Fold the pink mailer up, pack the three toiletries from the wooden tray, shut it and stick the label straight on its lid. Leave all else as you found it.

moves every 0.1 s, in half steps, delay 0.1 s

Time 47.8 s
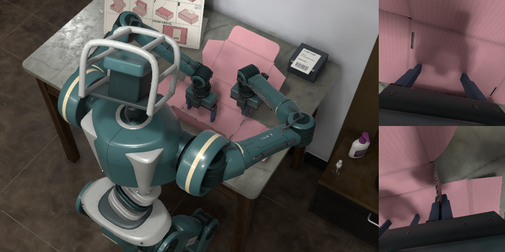C555 R541883530504600504582499443004e573814463 L502894537501600499582499442095e440802562

R485544482521498488500
R488546488517496490500
R490548493512496492500
R492544497506498499500
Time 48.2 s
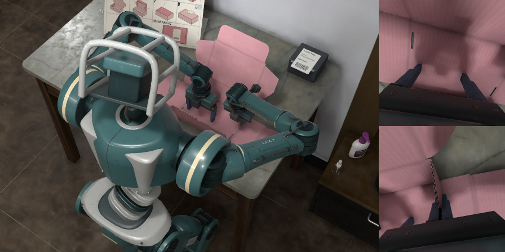C555 R539889526516596521582499442004e575817458 L502894537501600500582499442095e440802562

R497526503503498501500
R499522503
hold
hold
R501514502486500508506
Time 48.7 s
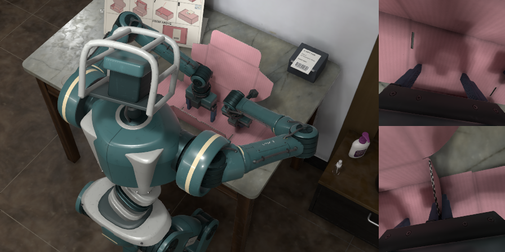C555 R538892526517595525582500443003e575819457 L502894537501600500582499442095e440802562

R501504502477502517500
R502494504472502520500
R504488505472500520500
R506484508473500519500
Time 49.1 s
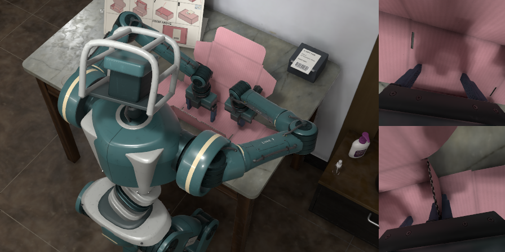C555 R538890526506599508581500441003e574817459 L502894537501600500582499442095e440802562

R510478513474500516500
R513476518476500515500
R515476519478500514512
R510482513488500508500
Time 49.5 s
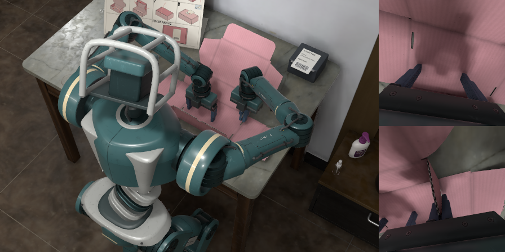C555 R539886528491599488581500442003e571816465 L502894537501600499582499443095e440802562

hold
hold
R502502504
R511492515
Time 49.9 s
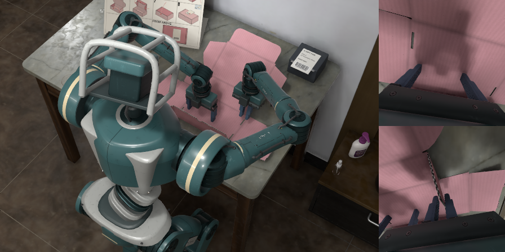C555 R540884529489598485581500442015e570816467 L502894537501600500582499443095e440802562

R518482525
R513484518
hold
hold
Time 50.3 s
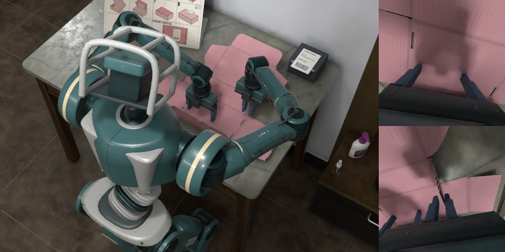C555 R543881532489598485581500442015e569814469 L502894537501600500582499443095e440802562

hold
R514500520498498501500
R525498535496498502496
R517498527
R505500511498500501496
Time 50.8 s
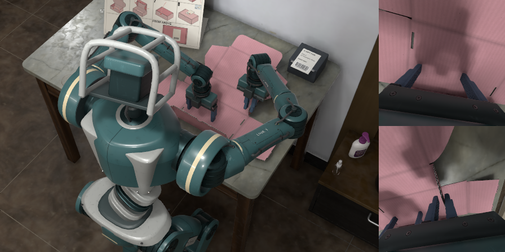C555 R545881536488598484582500442015e567814472 L502894537501600500582499443095e440802562

R501502502500500500497
hold
R503502501500500500497
hold
